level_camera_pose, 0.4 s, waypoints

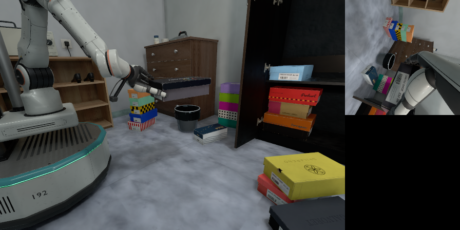R -79 125 770, 79 47 39, -45 1 89, 136, tips 22 -27 169, 30 158 171, 6 157 174, -17 162 165, -40 148 145. Base. Camera 614, -1 31 95, 100 4 0
R480531442579547539455501589136t500500500i500500500m500500500r500500500l500500500 B500500500

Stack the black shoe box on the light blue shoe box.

R480531442579546539455501589136t493526505i500474507m500483502r500495502l501500500 B607428484
